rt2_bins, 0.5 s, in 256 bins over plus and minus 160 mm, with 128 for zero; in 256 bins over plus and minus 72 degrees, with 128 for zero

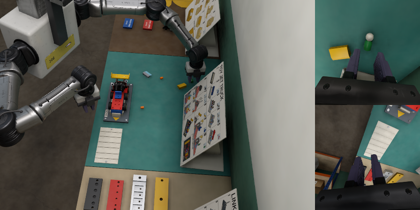R 399 -210 1028, 0 0 -100, 54 84 0, 18. L 652 336 842, 1 -1 -100, 81 59 0, 32. Base. Camera 1046 -914 2194, -27 57 -78, 88 48 5

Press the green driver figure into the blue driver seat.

0 128 128 128 128 128 128 207 129 124 110 128 128 128 169 128 128 128
